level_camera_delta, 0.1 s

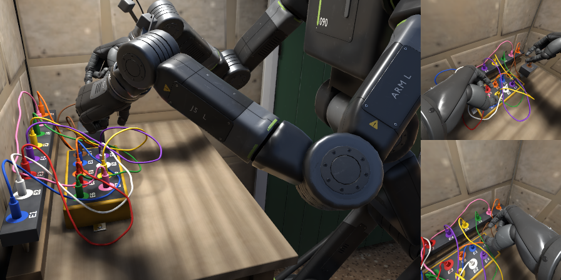R -266 241 839, -38 81 -45, -81 -5 59, 12, tips 15 28 124, 16 65 125, 6 44 74, -10 40 66, -21 39 60. L -188 259 667, 1 80 60, 100 0 -3, 11, tips 15 -28 124, 15 -65 126, 6 -43 74, -10 -41 66, -21 -39 60. Base. Camera 460, 1 41 91, 100 -2 0

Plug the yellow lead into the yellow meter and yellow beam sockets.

R531494518496493496499t500500500i500500500m500500500r500500500l501500500 L522488507500500499499t500500500i500500500m500500500r500500500l500500500 B500500500
